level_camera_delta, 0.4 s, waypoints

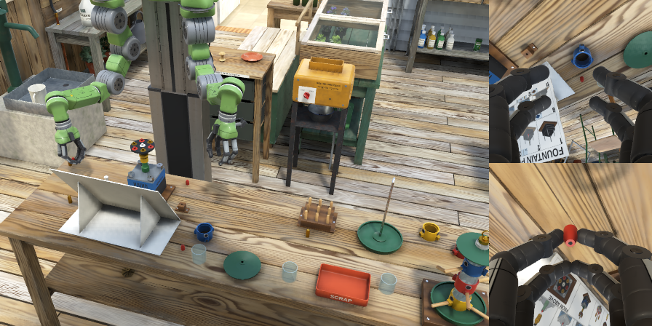R -684 1142 1608, 14 98 -14, 71 1 70, 10, tips 18 -12 146, 18 13 146, -18 7 143, -18 -6 143. L -74 974 1399, -16 98 -13, 61 0 -79, 44, tips 18 30 146, 18 -30 147, -18 -29 146, -18 30 147. Base. Camera 1270, 1 58 81, 100 -1 0

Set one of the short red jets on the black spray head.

R563431478501488499490t500509497i500489496m500495497r500505497 L500500500500500500501t500500500i500500500m500500500r500500500 B500500500
